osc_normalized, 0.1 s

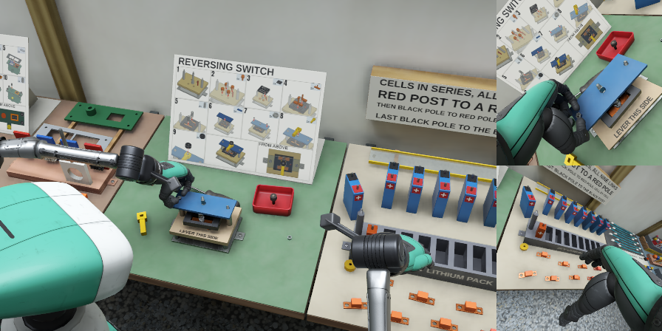R 535 -308 1069, 0 0 -100, 100 0 0, 96, tips 15 -12 123, 21 106 124, 4 106 125, -13 107 122, -28 104 102. L 475 234 946, -1 -2 -100, -99 -16 2, 6, tips 18 -32 106, 18 -62 108, 6 -43 74, -10 -40 66, -22 -39 59. Base. Camera -41 -550 1926, 50 52 -69, 68 -73 -5

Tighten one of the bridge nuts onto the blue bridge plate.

[0.000, 0.000, 0.000, 0.000, 0.000, 0.000, -1.00, 0.000, 0.000, 0.000, 0.000, 0.000, 0.000, 0.000, 0.000, 0.000, 0.000, 0.000, 0.000, 0.000, 0.000, 0.000, -0.004, 0.000, 0.003, 0.008, 0.003, 0.325, 0.88, 0.000, 0.000, 0.000, 0.000, 0.000, 0.000, 0.000, 0.000, 0.000, 0.000, 0.000, 0.000, 0.000, 0.000, 0.000, 0.000, 0.000, 0.000]
